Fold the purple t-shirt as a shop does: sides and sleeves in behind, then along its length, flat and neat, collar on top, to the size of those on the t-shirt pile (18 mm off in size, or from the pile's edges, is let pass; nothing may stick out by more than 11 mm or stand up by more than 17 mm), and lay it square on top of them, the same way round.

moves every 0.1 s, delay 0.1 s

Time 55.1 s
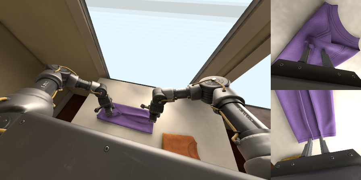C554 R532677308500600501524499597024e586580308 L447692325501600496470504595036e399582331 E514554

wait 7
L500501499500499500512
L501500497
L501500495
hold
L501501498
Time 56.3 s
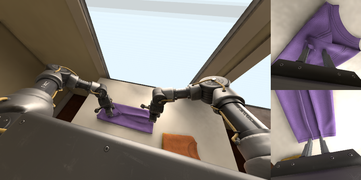C554 R531677308500600501524499597024e586580308 L448692324501600496469504595048e399583331 E514554

hold
hold
L500500499
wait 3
L500501499500500500512
L501501498
L501500496
L501500496
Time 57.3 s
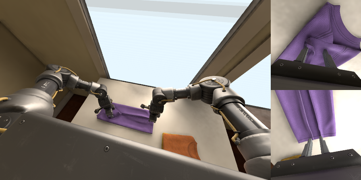C554 R531677308500600501524499597024e586580308 L448692323501600496469504595060e399583331 E514554

L501500497
hold
hold
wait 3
L501498499501501500500
L502495498502501501500
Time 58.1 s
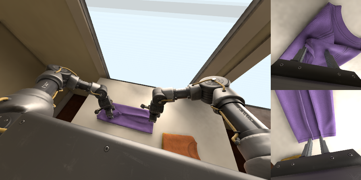C554 R531677308500600501524499597024e586580308 L448692322501600496469504595060e400583331 E514554

L502491497502501501500
L501487496503500501500
L499484497
L496483497
L494482498
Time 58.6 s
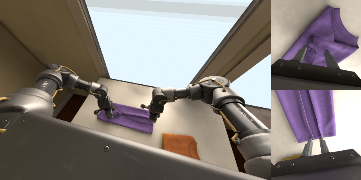C554 R531677308500600501524499597024e585580308 L449687321500600500470500595060e398581332 E514554

L492481498
L492482499
L492485498
L495490499
hold
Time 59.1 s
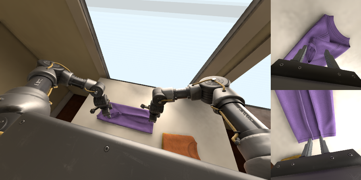C554 R531677308500600501524499597024e586580308 L445679320500600500470500595060e394576331 E514554

hold
hold
hold
L509505500498501500500
L518509501497501499500
L525512502496500499500e524509509
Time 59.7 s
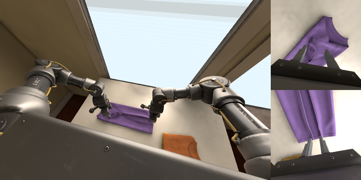C554 R532677308500600501524499597024e586580308 L447679320500600499471501596060e397577332 E514554

L524511503496500499500e523508508
L520511503496500499500e520507506
L516511502496500498500e514507503
L511511501496500498500
L507510500497500499500
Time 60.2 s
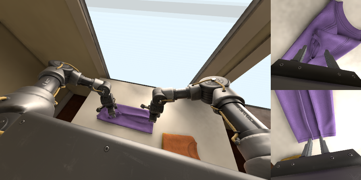C554 R531677308500600501524499597024e585580308 L456685321502600492471508595060e405580335 E514554

L504510499
L502510499
L501511499
L500510499
L500507498
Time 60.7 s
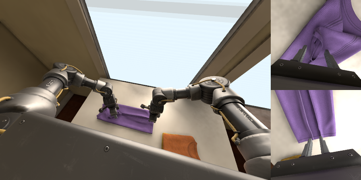C554 R531677308500600501524499597024e585580308 L458690321503599490471510595060e407584334 E514554

L500504498
L501501496
L502501494
L503500492
L503500492
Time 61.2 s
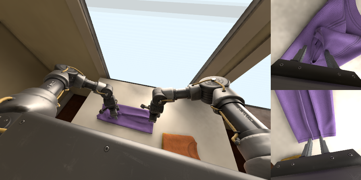C554 R531677308500600501524499597024e585580308 L458692319503599490471510595060e407585334 E514554

L503500491
L503500490
L503500490
L502499491
L502499494
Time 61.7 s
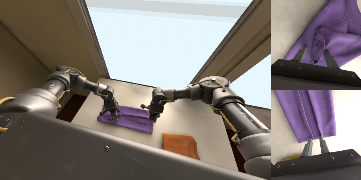C554 R532677308500600501524499597024e586580308 L459692315503599490471510595060e408587333 E514554

hold
hold
hold
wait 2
L498500503
L497500507
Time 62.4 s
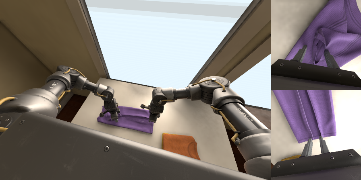C554 R532677308500600501524499597024e586580308 L460691314503599490471510595060e408587333 E514554

L497500509
L498500509
L498501508500499499500
L498501508
L498500506
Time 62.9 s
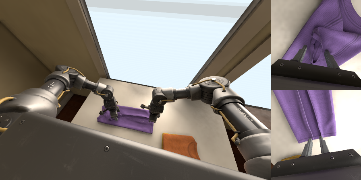C554 R531677308500600501524499597024e585580308 L458692318503599490470510595060e407586333 E514554

L498500505
L498500505
L499500504
L499499504
L499498503
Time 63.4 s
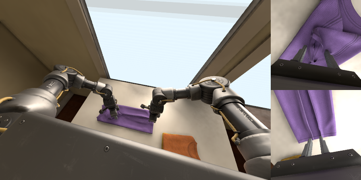C554 R531677308500600501524499597024e586580308 L458692320504599490470510595060e406585333 E514554

L499495502
L500491501
L500489501e499490504
L499487502
L499486503
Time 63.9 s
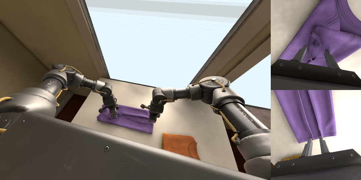C554 R532677308500600501524499597024e586580308 L457688321504599490470510595060e405582334 E514554

L499484504499500500500
L499482505
L498483505
L498488504
hold
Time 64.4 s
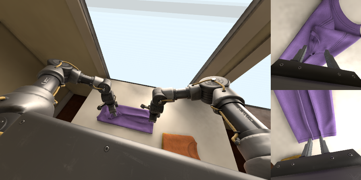C554 R532677308500600501524499597024e586580308 L457681323504599490470511595060e403577335 E514554

hold
hold
hold
L500500500501500501460
L499501500502500501460
L498502499503500501460
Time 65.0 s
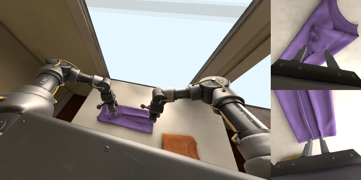C554 R532677308500600501524499597024e586580308 L456680324503599490470510595059e404577336 E514554

L497504499503500501465
L498505499503500501500
L498507499504500501500
L498509498504500501500
L498510498504500502500
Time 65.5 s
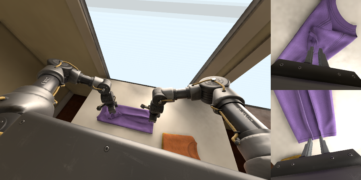C554 R532677308500600501524499597024e586580308 L455682324502600496470505595017e404579335 E514554

L499510499503500502500
L500511499503500501500
L500512498
L500513498
L500512499
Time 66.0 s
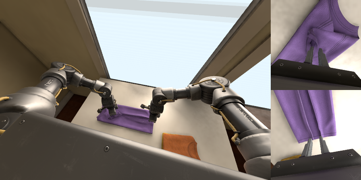C554 R531677308500600501524499597024e585580308 L455688323500600500470500595017e405583334 E514554

L500511499
L500507500
hold
hold
hold
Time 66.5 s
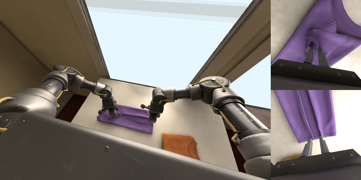C554 R532677308500600501524499597024e586580308 L455691323500600500470500595017e406585333 E514554

hold
L500501500500500500497
L500502500
L500502500
L500501501500500500497
L500500502
L500500503500500500497e502496503
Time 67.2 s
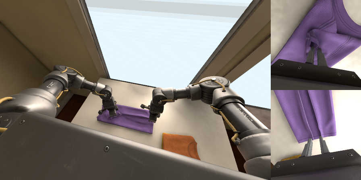C554 R532677308500600501524499597024e586580308 L455692323500600500470500595011e406585333 E514554

L499500503e502496503
L499500503500500500497e501497502
hold
hold
hold
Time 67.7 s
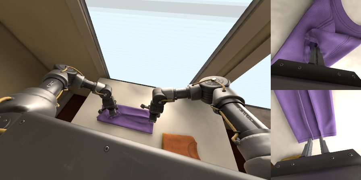C554 R532677308500600501524499597024e586580308 L455692324500600500470500595002e406584334 E514554

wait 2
L500498499
L501496498
L501494498
L501494497
L501493497
L501492496
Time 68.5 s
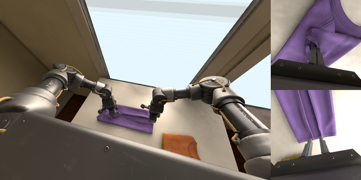C554 R532677308500600501524499597024e586580308 L455690323500600500470500595002e406583334 E514554

L501491496
L501492496
L501492497
L501493497
L501493497
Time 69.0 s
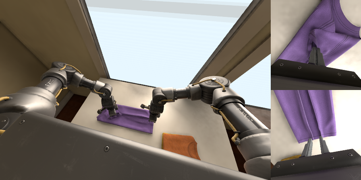C554 R532677308500600501524499597024e586580308 L455686321500600500470500595002e406581335 E514554

L501495497
hold
L501499499
hold
hold
hold
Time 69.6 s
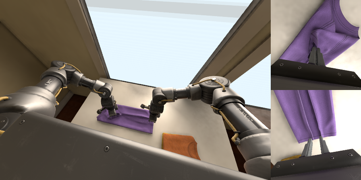C554 R531677308500600501524499597024e586580308 L456684321500600500470500595002e406581335 E514554

L500500498503500501500
L501500496505500501500
L501500494506500502500
L501500495507500502500
L502500494508500503500
L502500494509500503500
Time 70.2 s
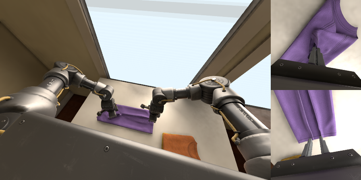C554 R532677308500600501524499597024e586580308 L456684319498600508470491595002e410583335 E514554

L502500493509500503500
L502500493510500503500
L502501492510500503500
L502501493510500503500
L502503494510500504500e544514501
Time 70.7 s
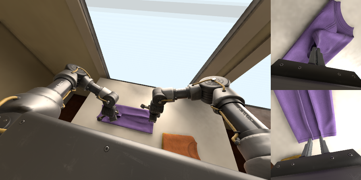C554 R532677308500600501524499597024e586580308 L457684316493597523471476592002e422589336 E514554

L502504494510501503500e549513500
L502506494509501503500e552512497
L502507495509500503500e553512495
L502508494508500503500e559509493
L502507496508500502500e562505491
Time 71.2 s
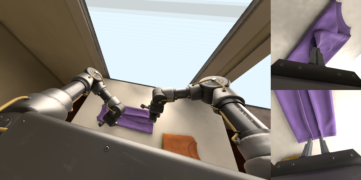C554 R531677308500600501524499597024e585580308 L458687313489592537473461588002e445594335 E514554

L501506498506500502500e550502491
L501505501e534500491
L500503500502499501500e517501495
L500501500
hold
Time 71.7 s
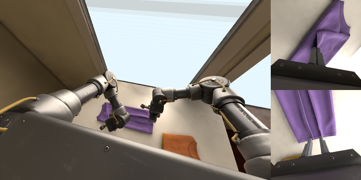C554 R531677308500600501524499597024e585580308 L458689312487589544473454585002e460595332 E514554

R500500500
hold
L501500500500500500518
L501500499499500500500
L501499499497501499500
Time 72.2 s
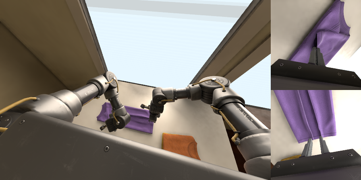C554 R531677308500600501524499597024e585580308 L458689312487589544473454585014e459595332 E514554

L500499498
L500499497496500499500
L501499496495500499500
L501498496494500498500e477491509
L501497494492500498500e464493510
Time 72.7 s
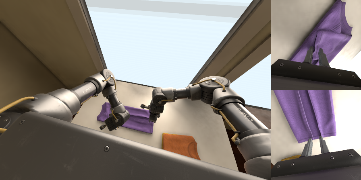C554 R532677308500600501524499597024e586580308 L459689311488592538473460588020e453592335 E514554

L501496493490500497500e453493509
L502494493488500497500e447493507
L502493494489499496500e451493504
L501492495490497496500e456494501
L499491497492495497500e462495499
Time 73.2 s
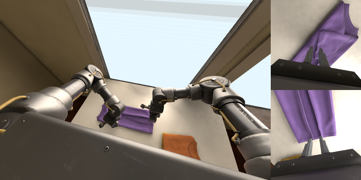C554 R532677308500600501524499597024e586580308 L460686308493597523471476593020e433589338 E514554

L497490499494493497500e468494499
L495490500494492497500e471492499
L493489501495491497500
L491488503495491497500
L488487504495491497500
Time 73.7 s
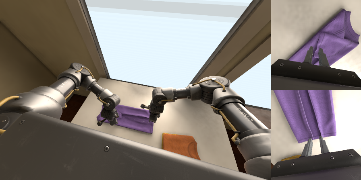C554 R532677308500600501524499597024e586580308 L458682308495599512459487590020e419584338 E514554

L486486505495491497500
L485485505494490498500
L483484507494491498500
L482483508495491498500
L484486507496493498500
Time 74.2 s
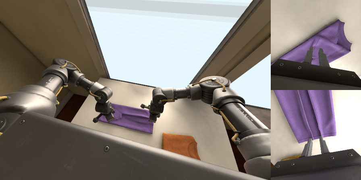C554 R532677308500600501524499597024e586580308 L451675310498600503445496584020e403576335 E514554

L491492503
L497498501499498499500
hold
L501500500
hold
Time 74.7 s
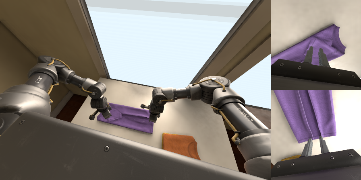C554 R532677308500600501524499597024e586580308 L447672312500600500441500581020e398573334 E514554

R500500502 L501500502 B498500500
R501500506 L501500506 B495500500
R502499509 L502500509 B491500500
R503499511 L503499511 B488500500
R504499513 L503499513 B487500500
